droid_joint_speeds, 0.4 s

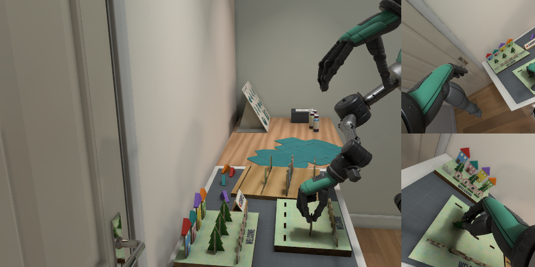R joints 57 -4 -94 81 16 -85 92, 405 164 87, 6 -1 -100, 100 0 6, 0, tips 15 38 124, 24 52 126, 5 52 125, -10 43 56, -22 42 51. L joints -4 80 51 115 86 -102 18, 348 430 506, 0 0 -100, -100 -1 0, 96, tips 15 12 123, 21 -106 124, 4 -106 125, -13 -107 122, -28 -104 102. Torso joints 386. Base. Camera 485 1252 621, 20 -95 -25, -98 -20 -4

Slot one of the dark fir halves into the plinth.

[-0.03, 0.02, -0.01, -0.01, -0.02, 0.08, 0.00, 1.00, 0.000, 0.012, -0.007, -0.001, -0.006, -0.002, 0.001, -0.003, -0.001, 0.000, 0.000, 0.000, 0.000, 0.000, 0.000, 0.00, 0.00, 0.00, 0.00, 0.00, 0.00, 0.00, 0.00, 0.000, 0.000, 0.000, 0.000, 0.000, 0.000, 0.000, 0.000, 0.000, 0.000, 0.000, 0.000, 0.000, 0.000, 0.000, 0.000, 0.000, 0.000, 0.000]
